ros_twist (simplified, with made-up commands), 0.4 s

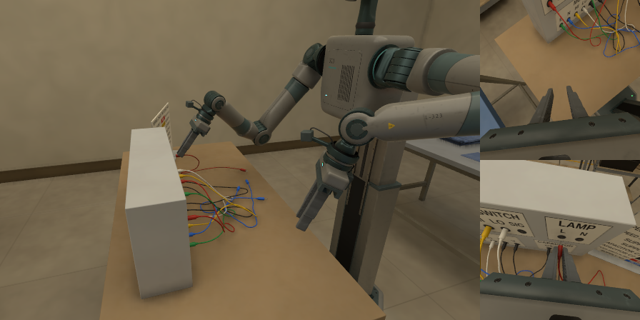R 711 -207 207, 58 0 -81, -1 -100 0, 12. L 496 413 245, 29 -18 -94, -51 -86 0, 34. Base. Camera 826 901 646, -30 -87 -40, -95 32 1

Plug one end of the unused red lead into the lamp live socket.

right_twist: {linear: {x: 0.020, y: -0.001, z: 0.002}, angular: {x: 0.00, y: 0.00, z: 0.00}}
right_gripper: {position: 0.000}
left_twist: {linear: {x: 0.000, y: 0.000, z: 0.000}, angular: {x: 0.00, y: 0.00, z: 0.00}}
left_gripper: {position: 0.034}
cmd_vel: {linear: {x: 0.000, y: 0.000}, angular: {z: 0.000}}
